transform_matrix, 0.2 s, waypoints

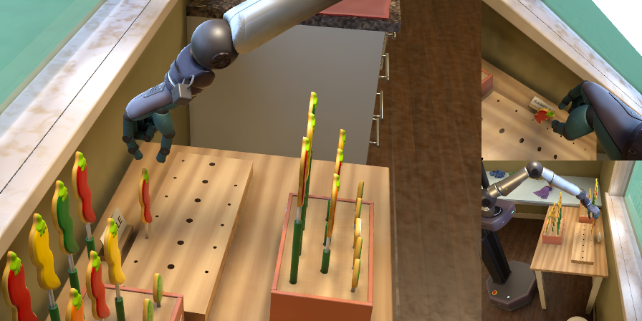R 720 319 223, 0 1 -100, 99 16 0, 13, tips 15 27 124, 15 66 125, 7 43 74, -10 40 66, -21 39 60. Base. Camera 250 1181 863, 28 -78 -56, -94 -34 2
matrix: -0.161 0.987 0.000 0.720 0.987 0.161 0.006 0.319 0.006 0.002 -1.000 0.223; gripper: 0.013; thumb: 0.015 0.027 0.124; index: 0.015 0.066 0.125; middle: 0.007 0.043 0.074; ring: -0.010 0.040 0.066; little: -0.021 0.039 0.060
base: 0.000 0.000 0.000

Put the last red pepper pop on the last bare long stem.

matrix: -0.160 0.987 0.005 0.731 0.987 0.160 0.008 0.322 0.007 0.006 -1.000 0.212; thumb: 0.016 0.026 0.124; index: 0.015 0.067 0.125; ring: -0.010 0.041 0.065
